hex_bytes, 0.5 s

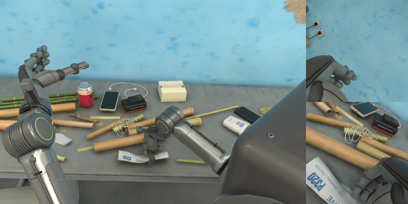R 28 819 808, -8 98 -20, -21 19 96, 39, tips 18 29 147, 25 86 149, 5 85 147, -15 84 145, -33 87 130. L -215 349 678, 50 -15 85, 86 0 -50, 114, tips 18 13 147, 25 -124 148, 5 -124 149, -15 -125 145, -33 -123 122. Camera 1641, 3 57 82, 100 -5 0

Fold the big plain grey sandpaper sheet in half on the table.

8008457FE85A7FF808B818028307F88017E07FC7F47E27FE8017E17FE7FC7DA800800800801800800800000800800800800800800800800800800800800800800800
